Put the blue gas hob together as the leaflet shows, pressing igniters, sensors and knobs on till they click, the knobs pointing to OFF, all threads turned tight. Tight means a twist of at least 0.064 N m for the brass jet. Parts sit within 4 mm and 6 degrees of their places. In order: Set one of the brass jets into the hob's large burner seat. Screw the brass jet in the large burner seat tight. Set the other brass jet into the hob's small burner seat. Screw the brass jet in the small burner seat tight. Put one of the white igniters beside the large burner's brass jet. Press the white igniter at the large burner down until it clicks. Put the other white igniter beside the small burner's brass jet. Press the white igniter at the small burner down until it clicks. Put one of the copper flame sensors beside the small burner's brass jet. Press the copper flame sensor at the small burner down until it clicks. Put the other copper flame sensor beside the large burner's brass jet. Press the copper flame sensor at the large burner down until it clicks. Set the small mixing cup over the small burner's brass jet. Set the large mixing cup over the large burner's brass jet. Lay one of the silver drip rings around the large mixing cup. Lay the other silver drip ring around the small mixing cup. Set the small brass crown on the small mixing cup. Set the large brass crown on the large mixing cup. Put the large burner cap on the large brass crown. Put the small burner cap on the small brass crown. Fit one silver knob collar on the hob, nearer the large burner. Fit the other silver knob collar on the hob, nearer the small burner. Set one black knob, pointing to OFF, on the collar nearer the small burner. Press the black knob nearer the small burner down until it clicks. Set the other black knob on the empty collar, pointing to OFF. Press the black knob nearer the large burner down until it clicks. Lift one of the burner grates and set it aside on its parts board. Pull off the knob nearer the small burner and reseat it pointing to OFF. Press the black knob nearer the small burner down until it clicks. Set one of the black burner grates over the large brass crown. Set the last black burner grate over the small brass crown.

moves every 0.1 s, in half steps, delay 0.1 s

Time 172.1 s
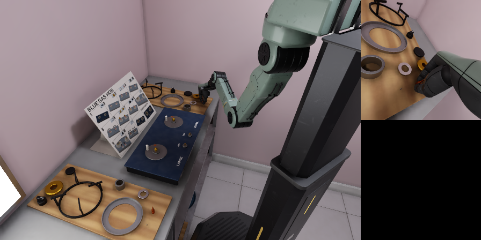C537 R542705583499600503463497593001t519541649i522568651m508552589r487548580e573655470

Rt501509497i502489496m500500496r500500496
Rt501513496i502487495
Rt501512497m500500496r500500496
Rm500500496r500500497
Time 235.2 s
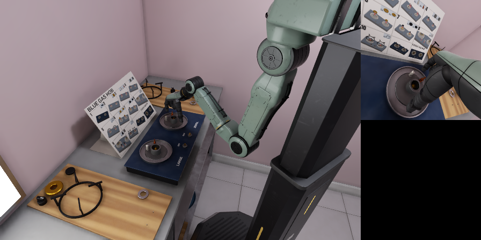C537 R498685521498600501437498578067t520495649i520610650m507553590r487548579e570664441

R544508594498520496500t500509500i500496500
R545508592501520497500t500510500i500496500
R545508592502518499500t499500500i499500500
R545506592502518499500t500513500i501484499m500499498r500500499
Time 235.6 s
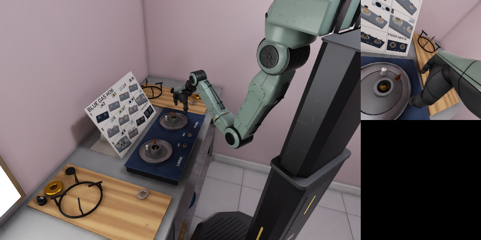C537 R507687539499600499448501586053t520506649i520603650m507553590r487548579e568662449

R543506593502518499500t499500500i500499500m500499500r500500501
R543508593502516499500t500503500i500501500r500500501
R545508592502516499500t500506500i500498500r499500500
R545506592502516499500t500502500i500501500
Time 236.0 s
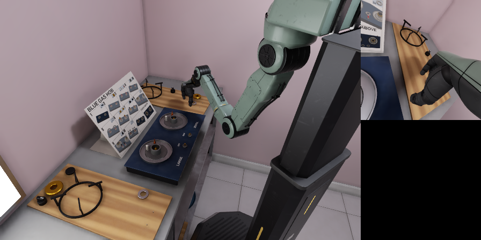C537 R518689563500600499461501592046t519511649i520599650m508552590r487548580e566657464

R543506593502514499500
R544508594503514501500r501500500
R544508594503512501500
R542508591504512498500
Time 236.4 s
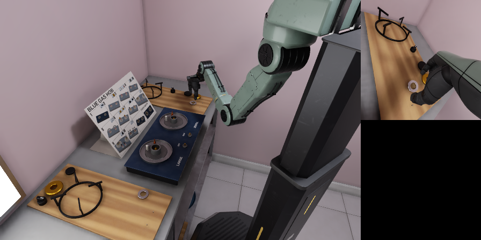C537 R528691584499600498471501596044t519513649i520599650m507552590r486549579e566650478

R540508587504512498500
R531514565502508499500
R518524538503504501500
R506524515503502501500
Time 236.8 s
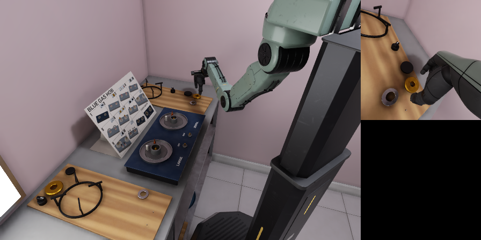C537 R536694600500600498478502598044t519513649i520599650m507552590r487549579e567643489

hold
hold
hold
R499504498
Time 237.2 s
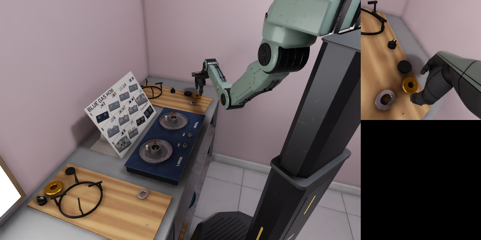C537 R536696601499600499479501598044t519513649i520599650m507552590r487549579e567643489

R496516497502500499500
R493528495502502499500
R491532496
R492532498
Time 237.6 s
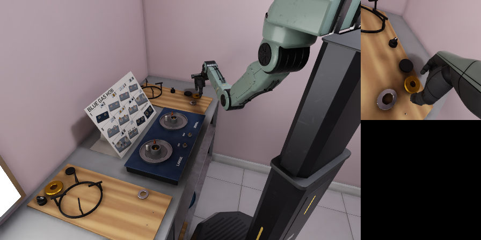C537 R535700601500600500480500598044t519513649i520599650m507552590r487549579e566643488

R493528499
R495522498
R497512499
hold
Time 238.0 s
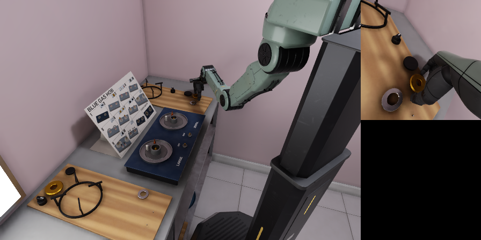C537 R534706600500600500480500598044t519513649i520599650m507552590r487549579e565643488

hold
Rt501501500i500499500
Rt501504500i500496500
Rt500504500
Rt500504500i500495500
Rt500504500i500495500
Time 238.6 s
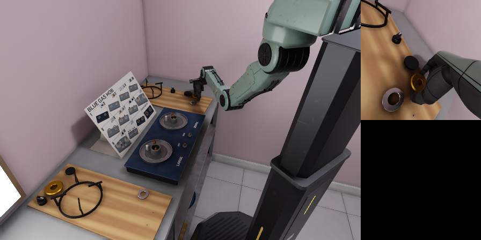C537 R534706600500600500480500598039t520516649i520596650m507552590r487549579e565643488

Rt500504500i500495500
Rt500504500i500495500
Rt500500499i500499500
Rt501511498i501488498m500500498r500500499
Rt502523496i503477495m501500496r500500496
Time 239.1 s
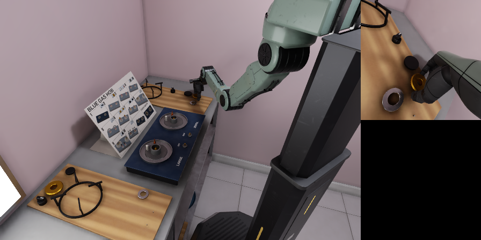C537 R534706600500600500480500598035t520518649i520592650m508552590r487549579e566643488

Rt502531493i504469492
Ri504471493m500500496r500500496
Rt502531493i504469492m500500496r500500497
Rm500500496r500500497
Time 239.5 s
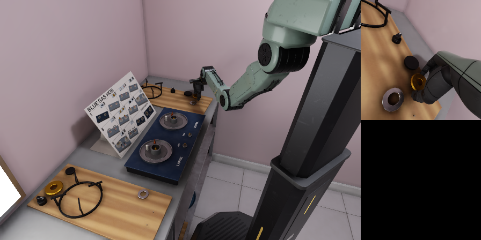C537 R534706600500600500480500598031t519521648i520590650m508552585r487549575e566643488

Rm500500496r500500497
R501496497t503531493m500500496r499501497
R500480491m500500496r499501497
R499464482500498500500
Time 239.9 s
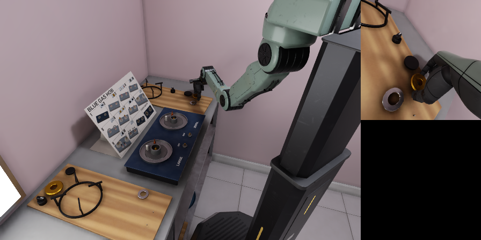C537 R534706600500600500480500598032t519520649i520590650m508552580r487549571e566644488

R496466454500496500500m500501498r500501497
R495474428500494500500
R491478412499494498500
R488476406499492498500m500501499r500502499
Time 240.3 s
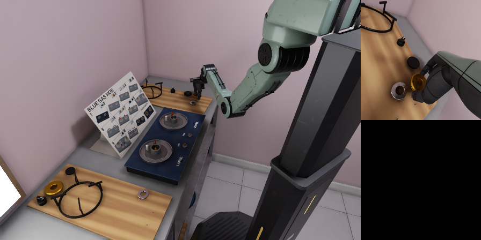C537 R533699591500600501477499597032t519520649i520590650m508553577r486550568e567650479

R485478404497490499500
R480478404498488501500
R474476405498488501500
R470476407497486499500
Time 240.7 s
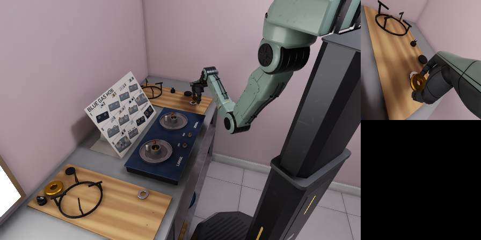C537 R530694570500600501470499595032t519520649i520590650m508554576r486552567e569658462

R462476409497484499500
R457478412497482499500
R454478414497480499500
R450476416498480501500
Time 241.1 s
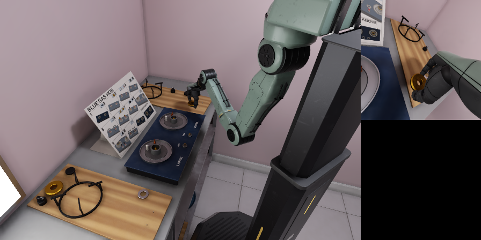C537 R521688547501600501458499591032t519520649i520590650m508554576r486552567e571663447

R443476419498480501500
R439476424498478501500
R436478428498476501500
R436478432498476501500
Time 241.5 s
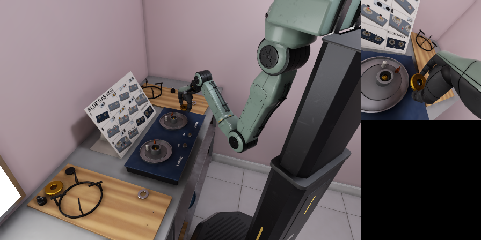C537 R508683529500600502444499583032t519520649i520590650m508554576r486552567e571664441

R447482444498480501500
R463488461498486501500
R480492479
hold
